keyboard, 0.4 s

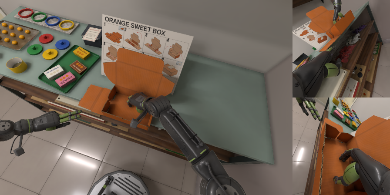R -8 633 261, 0 100 1, -69 0 73, 58, tips 15 10 124, 24 83 125, 7 83 125, -10 40 66, -21 39 60. L -366 709 196, 28 95 15, -82 32 -47, 58, tips 24 -76 100, 27 -143 97, 4 -153 102, -9 -38 59, -21 -38 54. Base. Camera 1510, 6 89 46, 100 -6 0

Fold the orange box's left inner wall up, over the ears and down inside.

R> x1 L> d16 f8 w21 i1 q1 l2
